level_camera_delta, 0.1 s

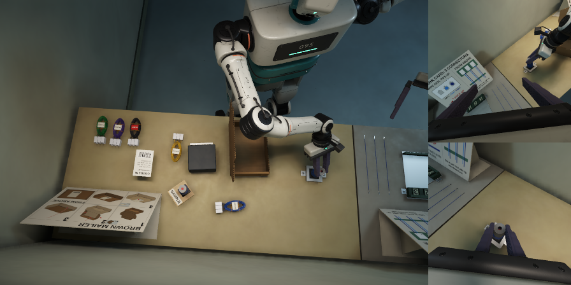R 456 1163 193, 24 81 -54, -91 0 -41, 30. L 716 937 329, -24 64 -73, -83 26 50, 128. Base. Camera 1256, 1 96 26, 100 -1 0

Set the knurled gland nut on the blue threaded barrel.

R499501501500500500470 L500500500500500500500 B500500500
